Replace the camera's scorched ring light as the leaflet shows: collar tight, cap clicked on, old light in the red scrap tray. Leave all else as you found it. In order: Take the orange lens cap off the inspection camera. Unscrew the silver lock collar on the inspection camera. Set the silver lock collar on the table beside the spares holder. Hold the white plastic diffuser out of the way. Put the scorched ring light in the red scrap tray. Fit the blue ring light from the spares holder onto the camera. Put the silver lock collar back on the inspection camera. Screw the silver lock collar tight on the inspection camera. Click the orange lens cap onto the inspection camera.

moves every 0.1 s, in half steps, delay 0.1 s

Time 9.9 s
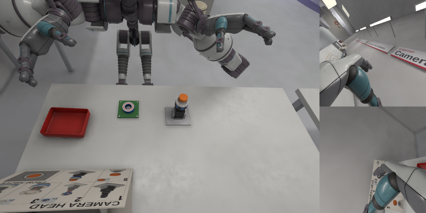C556 R434581338556496417426542448119t521486652i530630654m506630655e324614414 L568576364512497401405528488119t521513652i530370654m506370654e618661436

hold
Li499500500m500502500
Li497500500m500524498
Li494500500m500554482
Li493500499m502566454
Lm503547449
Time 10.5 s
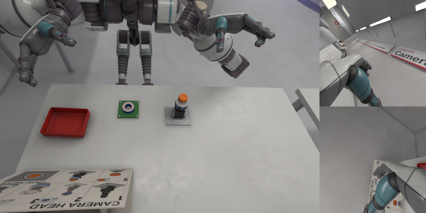C556 R434581338556496417426542448119t521486652i530630654m506630655e324614414 L568576364512497401405528488102t521514652i525371653m505412644e618661436

Lm502520464
hold
Lm500502492
Lm500501494
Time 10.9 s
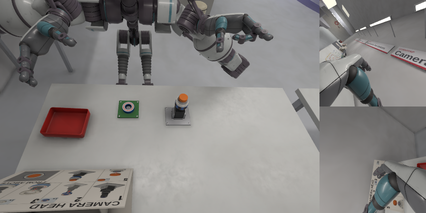C556 R434581338556496417426542448119t521486652i530630654m506630655e324614414 L568576364512497401405528488084t521514652i522375654m508445599e618661436

Ri499500500m500498500
Ri497500500m500476498
Ri494500500m501446482
Ri493500499m502434454
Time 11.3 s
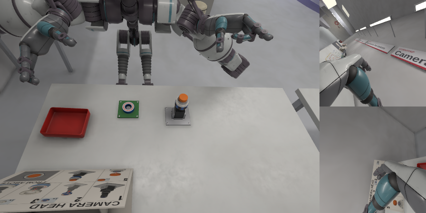C556 R434581338556496417426542448109t521486652i527630653m506602651e324614414 L568576364512497401405528488083t521514652i522375654m508446593e618661436

Rm502452449
Rm502480464
Rm501495485
Rm500498492
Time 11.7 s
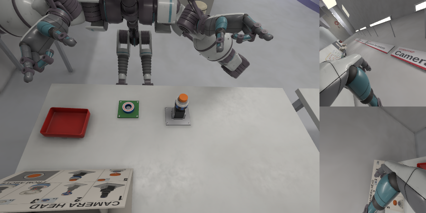C556 R434581338556496417426542448084t521486652i522626654m508555599e324614414 L568576364512497401405528488083t521514652i522375654m508446593e618661436

Ri499499500m500499494 Li499501500
R504496498498496500500t500503501i499496500m500500496 L500504494502502498500t500497501i499504500
R512488496492490500500t500507501i500493500 L500510484506506496500t500493501i500507500
R520480495486482502500t500510501i500493499 L501522470512514494500t500490501i500507499
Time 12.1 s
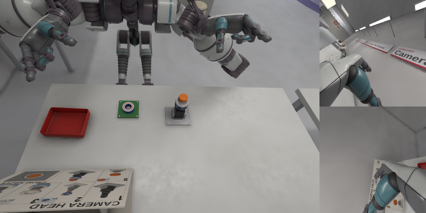C556 R436580337559494419428541444077t522489653i521619656m508554593e323614414 L568577363510499400405529490077t522511653i521381656m508446593e619662437

R530472493482474501500t500511501i500493499 L501534456518520493500t500489501i500507499e527506547
R536470491480470503500t500510500i500493499 L499542452522526489500t500490500i500507499
R538472491480468505500t500510500i500492500 L497544454524528487500t500490500i500508500
R542478493480466507500t500511500i500490500 L497546458524530489500t500489500i500510500
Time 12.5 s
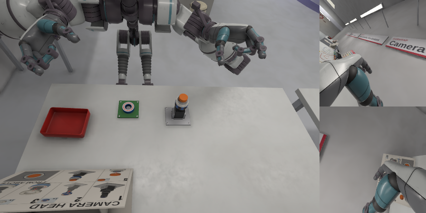C556 R442575336571487431437533429060t522502654i521610655m508554593e322616416 L567584354496511401407535507060t522498654i521390655m508446593e622662444

R544480493482466509500t500511500i500490500 L495544464524530489500t500489500i500510500
R550488496484468516500t500511500i500490500e496502504 L493544470524530489500t500489500i500511500e532476561
R552496498487468520500t500510500i500495500e500494500 L493544474524530489500t500490500i500505500e532470561
R556506500491470522500t500499500e502490496 L491546480524530489500t500490500i500505500
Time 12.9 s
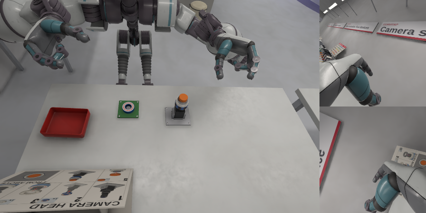C556 R454571336588488453455517412039t522516653i522597655m508554593e321618417 L565595346477532408415539535039t522484653i522403655m508446593e630659459

R556514502493474526500t500507499i501489499m500500498e508484490 L490546486526530489500t500499500i500505500m500500499
R558526506497478530500t500499500i500499500m500500499e512474486 L488544492526530489500t501489499i502517498m500500497
R556534508501482534500t500504500m500500501 L488544496524530491500t500500499i500501500m500499500
R554542510505486536500m500500501 L484546500524532491500t500497500i500501500
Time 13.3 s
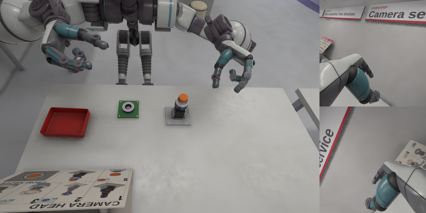C556 R465576337594503467467508406035t522519653i522593654m508554592e323615415 L562604345464548420426538556026t522476653i523414654m508446591e633654466

R552546512507490538500 L484544504524532491500t499502501i499493501m500500502
R548552511507494538500 L482544509526530491500
R546556513509498538500 L482546513526530491500t500501500
R544558513511500538500e541458467 L479546517526532491500
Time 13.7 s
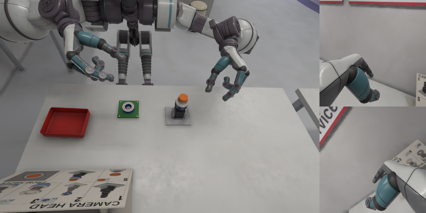C556 R476588340591532474471504404035t522520653i522596655m508554593e330607408 L558615347452565441444529578030t521477654i522407655m508446593e637647473

R544558513511502538500e545454465 L479546521524532491500e506474516
R542558513511504538500e551454464 L477544525524530491500e504480508
R540560515511506536500e557456462 L475546529524530491500
R538564515511506536500e561458462 L475548533526530491500
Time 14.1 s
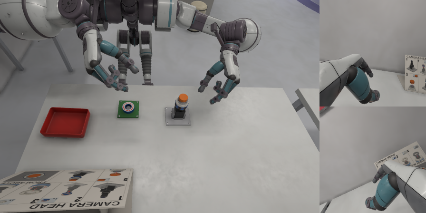C556 R484602343579556475468503405035t522520653i522596655m508554593e340598401 L553625353446576464464518592031t521478653i522407655m508446593e638643475

R536564513511508536500e567456462 L475548535526530491500
R536564513513510538500 L477540531522526493500
R536564513513510538500 L483526524514520494500
R536564515511510536500 L492516514510512498500
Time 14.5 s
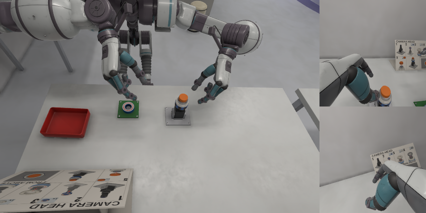C556 R491616346561576477462502408034t522520653i522596655m508554593e355590393 L548634360446583486481505598031t521478653i522407655m508446593e637644473

R534566515511512536500
R532564513511512534500 L498502502
R532564513511512534500e597468469
R526554511509510528500
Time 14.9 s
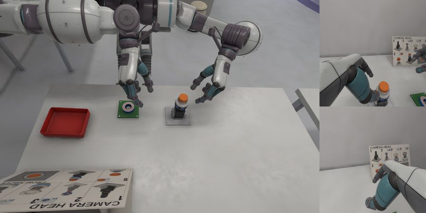C556 R496630349539590479454499411034t522520653i522596655m508554593e373584386 L547635361446583489483503599031t521478653i522407655m508446593e637644473

R518538509505508520500
R508522504504504512500
R504510502502502506500
hold
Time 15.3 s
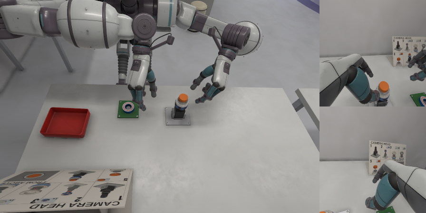C556 R498636350529594481451497413034t522520653i522596655m508554593e381582383 L548635361446583489483503599031t521478653i522407655m508446593e637644473

hold
hold
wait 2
L490504500
L476508501
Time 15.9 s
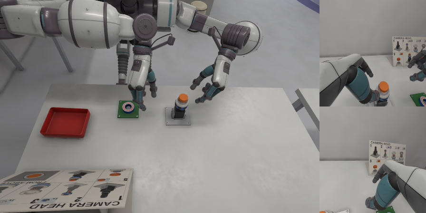C556 R498636350528594481451497413034t522520653i522596655m508554593e382582383 L547635361446583489483503599031t521478653i522407655m508446593e637645473

L458516503
L448524502
L458528501
L480526499
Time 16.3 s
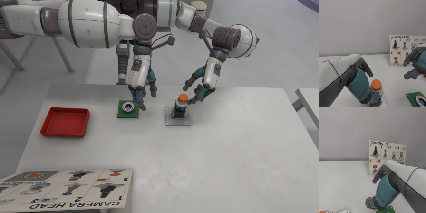C556 R498636350528594481451497413034t522520653i522596655m508554593e382582383 L539639361446583489483503599031t521478653i522407655m508446593e635648468

L494516502
hold
hold
hold
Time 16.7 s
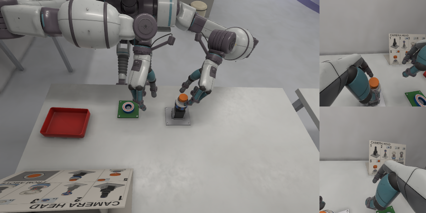C556 R498636350529594481451497413034t522520653i522596655m508554593e382582383 L537641361446583489483503599031t521478653i522407655m508446593e635650468

Lt500497500i500503500
Lt500494500i500506500
hold
Lt500495500i501506500
Lt500496500i501506500
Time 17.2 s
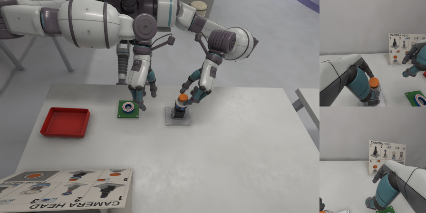C556 R498636350529594481451497413034t522520653i522596655m508554593e382582383 L537641361446583489483503599023t522472653i522412655m508446593e635650468

Lt500496500i501506500
Lt500496500i500501500
Lt500495500
Lt500496499i501508498
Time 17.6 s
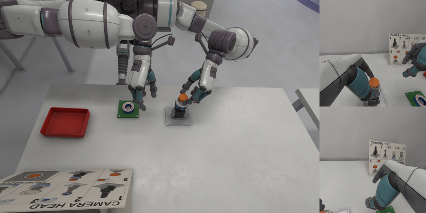C556 R498636350528594481451497413034t522520653i522596655m508554593e382582383 L537641361446583489483503599018t522469654i523414655m508446593e635650467

Lt501487497i503519496m500500497
Lt502478493i504527492m500501496
Lt502476493i504528491
Lt502475492i504528491m500500496
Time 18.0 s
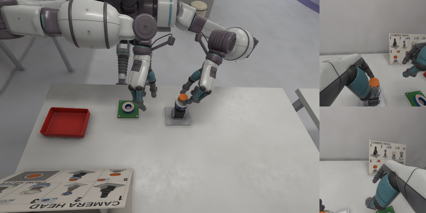C556 R498636350528594481451497413034t522520653i522596655m508554593e382582383 L537642361446583489483503599015t522467653i523416655m508447590e635650467

L500494500m500500496
L500490500m500500496
L500484500m500500496
L500486502
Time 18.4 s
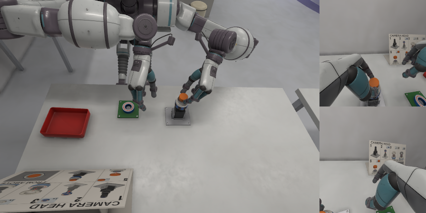C556 R498636350528594481451497413034t522520653i522596655m508554593e382582383 L537640361446583489483503599015t521467653i523417655m508446585e635650466

L500492500m500500496
hold
L500500500m500499497
hold
L500498500t503476493i504525492m500498498
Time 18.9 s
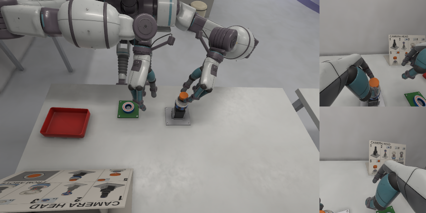C556 R498636350528594481451497413034t522520653i522596655m508554593e382582383 L537639361446583489483503599016t521467653i523417655m508445580e634650466

L502490498t503479494i504523493
L506480494500498498500t502481495i503521494
L525478481500492498500t502482496i503520495
L543484463500486500500t502483496i503518495
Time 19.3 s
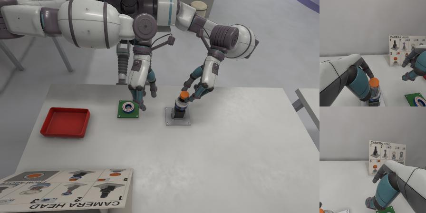C556 R498636350528594481451497413034t522520653i522596655m508554593e382582383 L539636359447584487481503598017t521468653i523417655m508444579e634649464

L564494446500480500500t502484496
R502500500 L574502438500478500500t502484496i502517495
R510500504502500504500 L578518436500474500500i502516496
R524500511504500508500 L576534438500472500500t502485496
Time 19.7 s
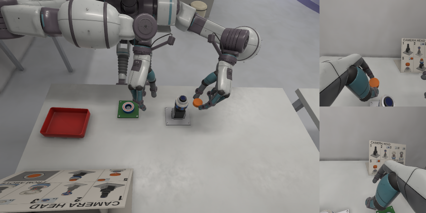C556 R499636350528594481451497413034t522520653i522596655m508554593e383582383 L554636347449584480467502594017t522468653i523417655m508444579e634649463

R547498521508500512500 L570552444498472500500
R567498530509500518500 L564568450498472498500
R585500537513500524500 L557580456498472498500e502514516
R595500541515500526500 L553584458498474500500t501485497i502515496e500516514
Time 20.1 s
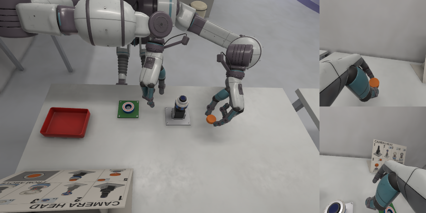C556 R508636355519597486451497413034t522520653i522596655m508554593e395579381 L566646337453584472451502587017t522468653i523417655m508444579e634652465

R591500541513500526500 L551586460498474500500e498522512
R579498536511500522500 L547588461500474498500
R553500526508500516500 L543582463500476498500
R532500515506500508500 L539576465498478498500
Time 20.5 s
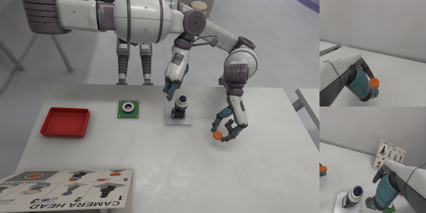C556 R526636364500600496452496412034t522520653i522596655m508554593e426574382 L578666328459584463435502576017t522468653i523417655m508444579e632658466

R514500504 L529564475498482498500
L516550486
R500500500 L506534494500494500500
R500500502 L502524498
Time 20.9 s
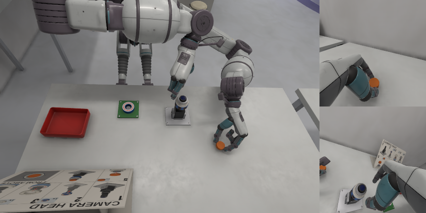C556 R528636364499600497452497412034t522520653i522596655m508554593e428574382 L582676324463584460429502571017t522468653i523417655m508444579e631662466

R500500500500500502500
L500510500
R502502498
hold
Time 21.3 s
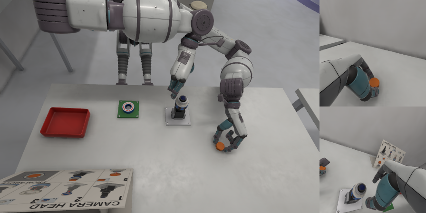C556 R528636365498600497452496412034t522520653i522596655m508554593e429574382 L583677324463583460429502570017t523468653i523417655m508444579e631663466

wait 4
R500502496
hold
hold
Lt498485496
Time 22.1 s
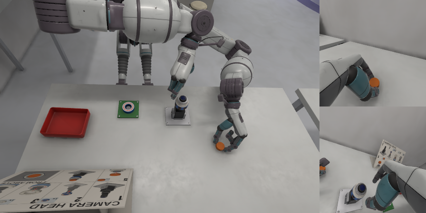C556 R528636364498600497452496412034t522520653i522596655m508554593e429574382 L583677324463584460429502570017t523468653i523417655m508444579e631663467

hold
R502502498 L498508498t498489498i502512498
R508506494 L500504498t500496499i501504499
R518514489 L500500498t500501500i500500499
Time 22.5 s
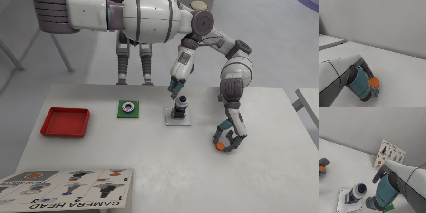C556 R529636364498600497452496412034t522520653i522596655m508554593e429574382 L583677324463584460429502570018t523468653i523417655m508444579e631663466

R529526483 Li500500499
R535534483 Lt500501500i499500500
R526532489 Lt500501500i500499500
R512526494 Lt500503500i499498500
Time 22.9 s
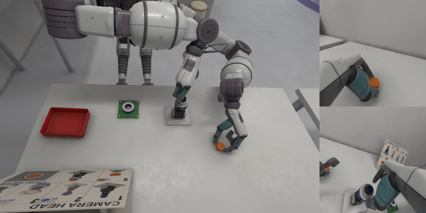C556 R535642361498600498452497412034t522520653i522596655m508554593e435578381 L583677324463584460429502570020t524470653i522415655m508444579e631663466

R502516498 Lt499507500i499493500m500501504
L498498500t498511500i499492500m500500507
L500492500t498510500m500500507
L502484502t498506500i500498500m500500508
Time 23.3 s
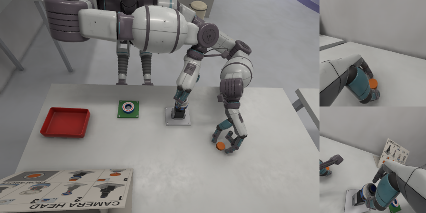C556 R535644361498600497452497412034t522520653i522596655m508554593e435579381 L582676324463584460429502570034t522480653i521407655m508445585e631663466

L508472508t499499500m500501506e510478508
R500500500 L515466518t500496500m500501506
L525468529m500500502
L529476535t500498500m500500502
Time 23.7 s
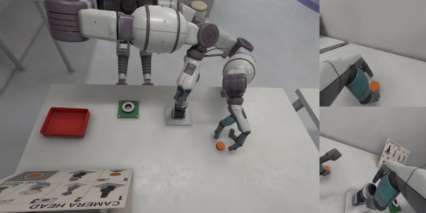C556 R535644361498600497452497412034t522520653i522596655m508554593e435579381 L585670327463584459429503570032t522478653i522407655m508446592e633657470

L525484529
L517490519
hold
hold
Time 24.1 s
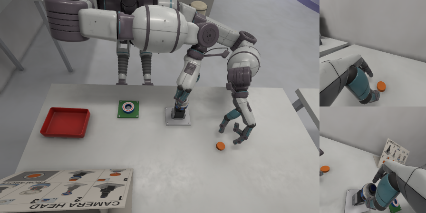C556 R535644361498600497452497412034t522520653i522596655m508554593e435579381 L589668332463584459429503570031t522478653i522407655m509446593e636652475

L500502500
hold
hold
hold
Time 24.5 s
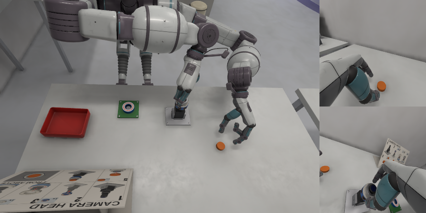C556 R535644361498600497452497412034t522520653i522596655m508554593e435579381 L589668332463584460429502570031t522478653i522407655m509446593e636652475

hold
R500500502
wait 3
Rt500504500i500496500
Rt500506500i500495500
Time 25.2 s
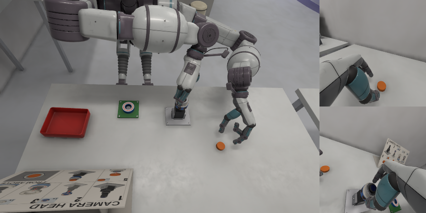C556 R535644361498600497452497412034t522520653i522596655m508554593e436579381 L589668332463584460429502570031t522478653i522407655m509446593e636652475

Ri500495500
Rt500505500i501495500
Rt500504500i501495500
Rt500504500i500499500
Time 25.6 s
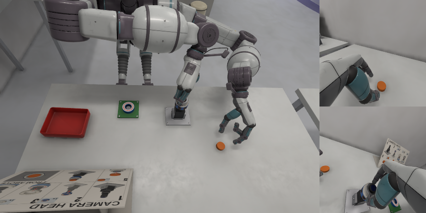C556 R535644361498600497452497412024t522527653i522590655m508554593e435579381 L589668332463584460429502570031t522478653i522407655m509446593e636652475

Rt499504500
Rt500506499i501493499
Rt501518496i503480496m500500497
Rt503529491i505468491m500499496
R500500500500490500500t503532489i505466489m500500496
R502500500500472500500t503533489i505465489m500500496
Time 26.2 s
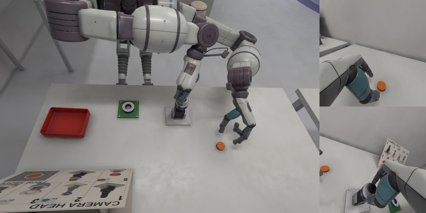C556 R535644361498600497454496411020t522531653i522588655m508554589e435579381 L589668332463584460429502570031t522478653i522407655m509446593e636652475

R500498500500452498500m500500496
R500498500500436498500m500500496e430500492
R500498500500426498500m500500496
R500498500500424500500
